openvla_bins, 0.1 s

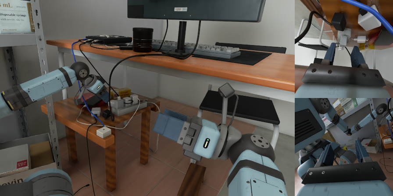R 36 48 413, -91 -34 22, 25 -5 97, 60. L -202 -6 929, 42 60 68, -68 -30 67, 44. Camera 444, 4 -93 -36

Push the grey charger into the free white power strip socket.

128 128 128 128 128 128 162 119 127 115 128 128 128 120
